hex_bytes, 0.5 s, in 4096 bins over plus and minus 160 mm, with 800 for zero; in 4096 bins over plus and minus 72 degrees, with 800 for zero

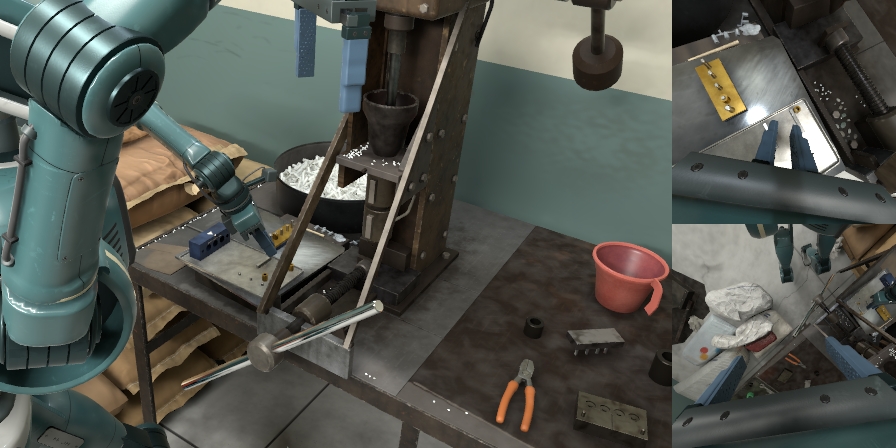R 2 204 663, 0 100 0, -41 0 91, 110. L -97 701 1123, 49 86 14, 27 0 -96, 18. Base. Camera 800, 3 49 87, 100 -6 0

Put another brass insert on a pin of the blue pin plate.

800800800800800800000729A0281970F7F79A4D5E800800800
